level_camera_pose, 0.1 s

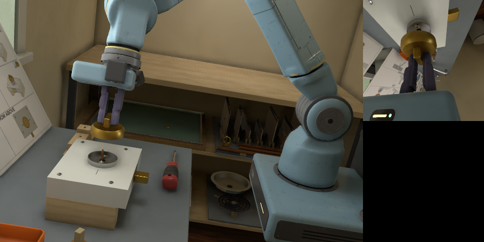R -84 249 686, -2 94 -35, 100 0 -7, 10. Camera 411, 5 33 94, 99 -16 0
R479562422498594465600500493010

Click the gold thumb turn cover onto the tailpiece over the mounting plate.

R478565418498593464600500495000
